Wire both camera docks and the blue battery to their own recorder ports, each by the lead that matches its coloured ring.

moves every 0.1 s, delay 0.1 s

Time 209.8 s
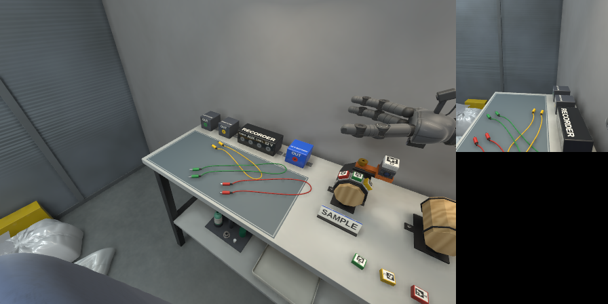C538 R580560360417507556556505583152t500408677i515590678m485590678e667502214

R498499500
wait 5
R499499500
hold
hold
Rt500501500i500499500m500499500
R498498500t500509500i500491500m500491500e503506498
R498497500t500512500i500488500m500488500e505509496
Rt500511499i500489499m500489499e504508496
Rt500508499i500490499m500490499
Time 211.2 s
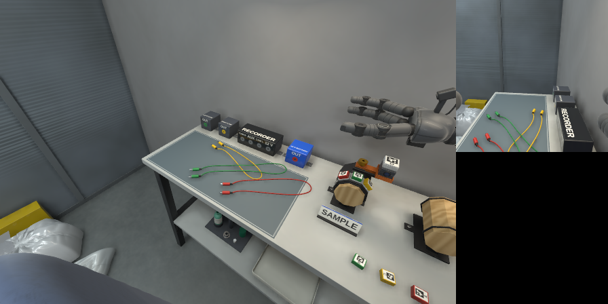C538 R580560360417507556556505583135t500420677i515578678m485578678e668504213

Rt500506500i500489500m500489500
Rt500506500i500488500m500488500
Rt500506500i500488500m500488500
Rt500507500i500488500m500488500
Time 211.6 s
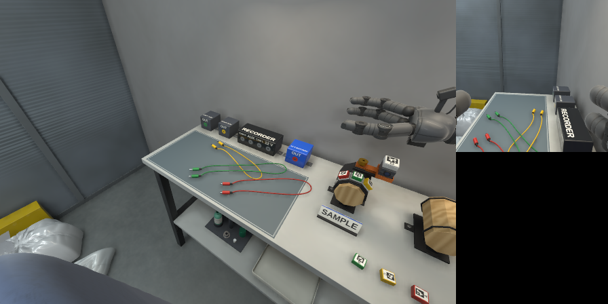C538 R580560360417507556556505583113t500428677i515564678m485564678e668504212

Rt500508500i500488500m500488500
R497498500t500509500i500488500m500488500
Rt500509500i500488497m500488497
Rt500509500i500488492m500488492
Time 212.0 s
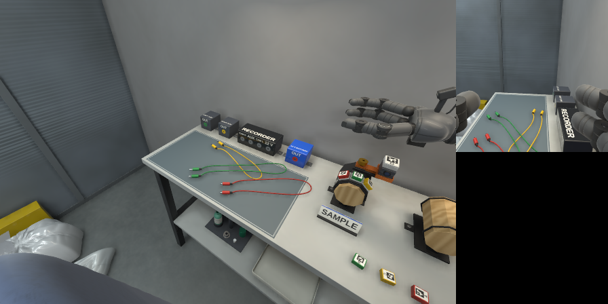C538 R580559360417507556556505583088t500438677i515549677m485549677e668504213

Rt500509500i500487486m500487486
Rt500510500i500488486m500488486
Rt500510496i500489490m500489490
Rt500512490i500490495m500490495
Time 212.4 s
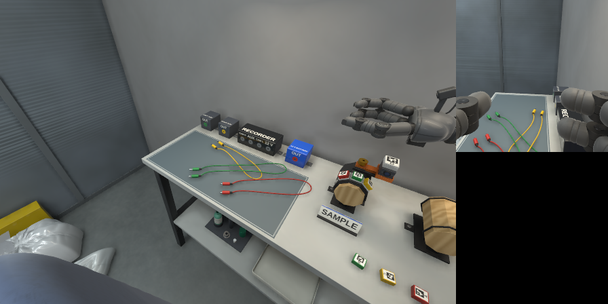C538 R580559360417507556556505583059t500450676i515532662m485532662e668504213

Rt500512486i500491499m500491499 B500504508
Rt500513486i500495500m500495500 B499512522
R497500502t500510491i500495500m500495500 B497521538
Rt500507496i500496500m500496500 B496529553
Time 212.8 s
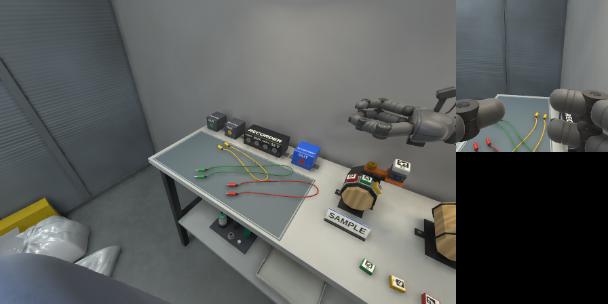C537 R579559361417507556556505583035t500467659i515524660m485524660e667504214

Rt500505499 B495534564
Rt500505500 B495537569
Rt500508500 B495538571
Rt500504499i500498499m500498499 B495536567
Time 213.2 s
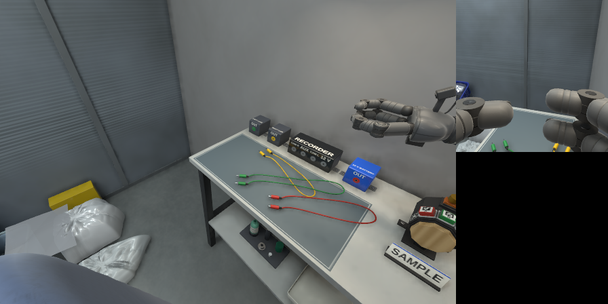C538 R580560361417507555556505583025t500474658i515521660m485521660e668503213

Rt500502500i500499500m500499500 B496532560
Rt500501499i500498499m500498499 B497526547
Rt500505498i500495498m500495498 B498517531
Rt500502500i500501500m500501500 B499508514
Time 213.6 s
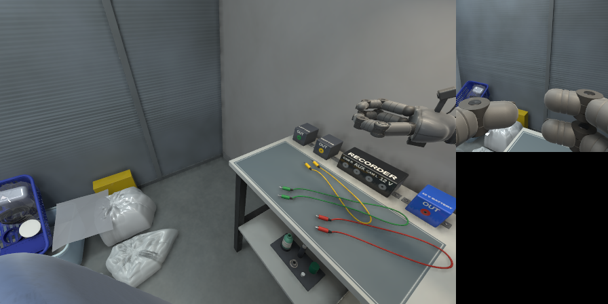C538 R580559360417507555556505583019t500477657i515519659m485519659e669504211

Rt500500501
hold
Rt500499501
hold
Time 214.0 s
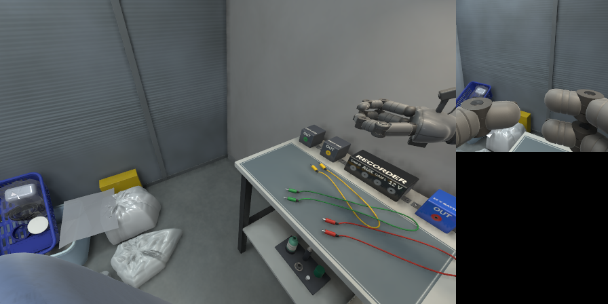C538 R580559360417507556556504583020t500478658i515521660m485521660e668504213

hold
hold
hold
R498502494497500500500
